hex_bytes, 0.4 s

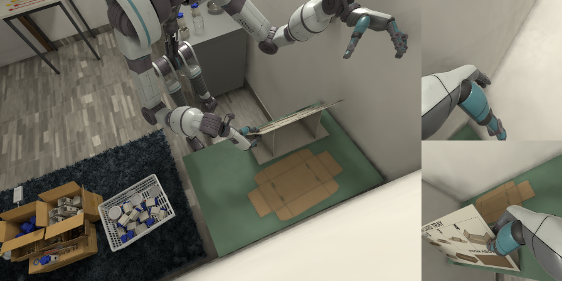R 142 896 488, 71 43 55, 33 48 -81, 0, tips 22 48 153, 29 67 154, 6 67 154. L 491 539 579, -17 37 -91, -92 26 28, 119, tips 21 13 152, 30 -130 154, 6 -130 154. Base. Camera 1820, -8 89 45, 100 9 0

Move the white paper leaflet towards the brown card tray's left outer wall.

9357FFA34800800800FFF800800800800800800800800800800800800800800800000800800800800800800800800800800800800
